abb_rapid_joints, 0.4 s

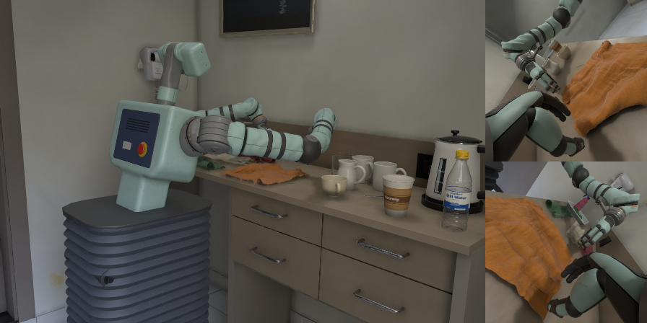R joints 79 48 -39 70 131 -96 -29, 629 -152 904, 7 6 -100, 3 100 6, 40, tips 12 13 105, 18 66 106, 3 65 105. L joints 90 37 -50 65 127 -87 -24, 628 31 920, 7 -6 -100, 0 100 -6, 40, tips 13 -13 104, 18 -66 105, 4 -66 105. Torso joints 151. Base. Camera -782 -1291 1259, 68 71 -20, 73 -69 2
T_ROB_R: MoveAbsJ [79.0,48.3,-39.5,69.5,130.6,-95.7,-28.5], vmax, fine, tool0;
T_ROB_R: g_MoveTo 40.3;
T_ROB_R: Set_thumb [12.4,12.6,104.7];
T_ROB_R: Set_index [18.2,65.6,105.8];
T_ROB_R: Set_middle [3.4,65.5,105.4];
T_ROB_L: MoveAbsJ [89.7,37.3,-50.0,65.5,127.1,-86.8,-24.0], vmax, fine, tool0;
T_ROB_L: g_MoveTo 39.9;
T_ROB_L: Set_thumb [12.7,-13.3,104.1];
T_ROB_L: Set_index [17.6,-65.9,104.8];
T_ROB_L: Set_middle [3.7,-65.8,105.3];
Set_torso [150.6];
Set_base [0.0,0.0,0.0];

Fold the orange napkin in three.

T_ROB_R: MoveAbsJ [75.4,45.5,-34.9,65.4,133.0,-92.2,-35.7], vmax, fine, tool0;
T_ROB_R: Set_thumb [12.6,12.7,104.9];
T_ROB_L: MoveAbsJ [85.6,32.5,-45.8,61.6,125.7,-79.6,-31.5], vmax, fine, tool0;
T_ROB_L: g_MoveTo 40.1;
T_ROB_L: Set_thumb [12.8,-13.1,104.1];
T_ROB_L: Set_middle [3.7,-65.8,105.2];
Set_base [0.0,-0.1,0.0];
